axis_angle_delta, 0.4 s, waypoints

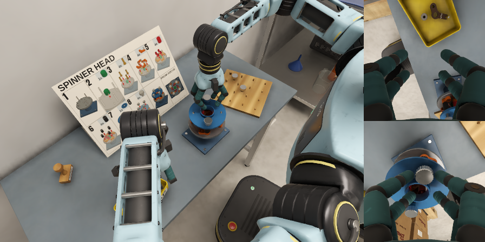R 405 -16 161, -7 5 -100, -63 -78 0, 29, tips 19 -22 131, 19 23 131, -19 22 131, -19 -22 131. L 386 275 175, 0 0 -100, 91 -42 0, 46, tips 19 31 131, 19 -31 131, -19 -32 131, -19 31 131. Base. Camera 184 406 739, 36 -44 -82, -82 -57 -5

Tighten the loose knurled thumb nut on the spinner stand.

right position: 0.0 -0.1 -0.1; rotation: 0.96 -0.28 0.01 0.6; gripper: 1.9; thumb: 0.0 0.5 0.0; index: 0.0 -0.5 0.0; middle: 0.0 -0.5 0.0; ring: 0.0 0.4 0.0
left position: 0.0 0.0 0.0; gripper: 4.6; thumb: 0.0 0.0 0.0; index: 0.0 0.0 0.0; middle: 0.0 0.0 0.0; ring: 0.0 0.0 0.0
base: 0.0 0.0 0.0
